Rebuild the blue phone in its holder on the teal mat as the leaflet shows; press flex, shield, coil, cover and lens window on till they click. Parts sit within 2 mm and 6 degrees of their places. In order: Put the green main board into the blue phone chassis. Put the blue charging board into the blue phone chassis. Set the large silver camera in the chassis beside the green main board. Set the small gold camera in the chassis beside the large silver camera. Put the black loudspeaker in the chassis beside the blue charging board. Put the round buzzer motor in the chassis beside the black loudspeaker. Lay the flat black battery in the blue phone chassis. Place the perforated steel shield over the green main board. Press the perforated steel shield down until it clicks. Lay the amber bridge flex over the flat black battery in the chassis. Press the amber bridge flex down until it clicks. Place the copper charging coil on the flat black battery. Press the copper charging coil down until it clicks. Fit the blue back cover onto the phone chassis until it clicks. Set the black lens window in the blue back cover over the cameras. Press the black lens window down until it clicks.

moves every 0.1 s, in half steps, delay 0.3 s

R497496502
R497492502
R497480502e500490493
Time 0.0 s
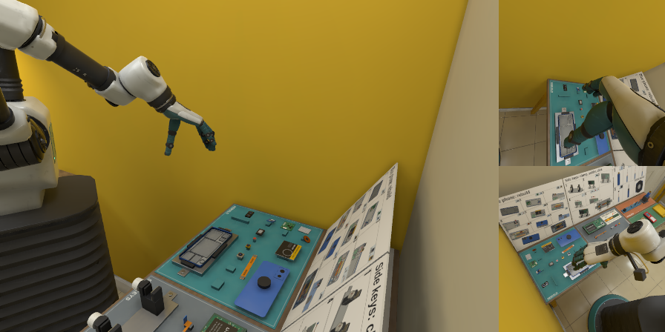C522 R458561433500600500586500550096t515488623i521606624m504606625r487607622l472604602e389481363

R498466501e502474492
R498450501e499456496
R497442502e493444507
R497434502e489442505
R498438504e495448496
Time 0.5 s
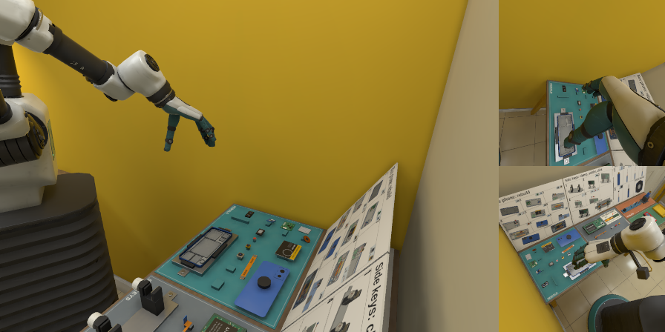C522 R458555433500600500586500550096t515488623i521606624m504606625r487607622l472604602e388475364

R499444503500500500500e503454491
R499450503e506456491
R499448503e506456491
R499448503e506454491
R498448504e506454491
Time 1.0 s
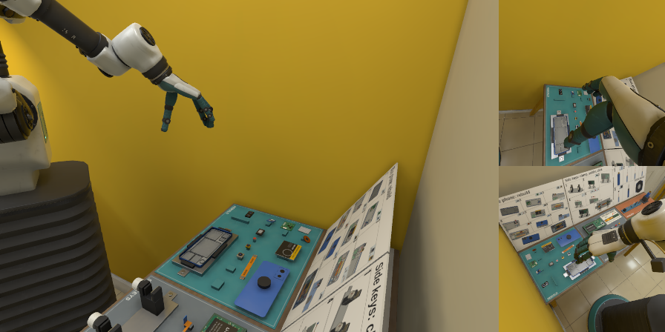C522 R458543433500600501586499551096t515488623i521606624m504606625r487607622l472604602e386463365

R498444504e503454491
R497442502499500498500e501454487
R497444502e502456489
R497458502e512466482
R498474504e512482482
